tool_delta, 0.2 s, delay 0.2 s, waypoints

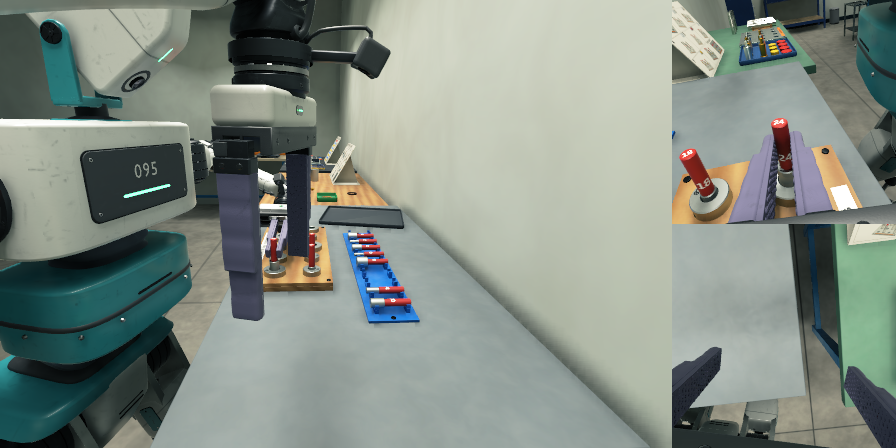R -55 141 311, 0 100 0, -19 0 -98, 128. L -139 288 735, -2 35 -94, -100 0 2, 14. Base. Camera 367, 1 29 96, 100 -2 0

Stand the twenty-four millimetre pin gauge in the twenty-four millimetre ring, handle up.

R501499500 L492500503500500499494 B500500500
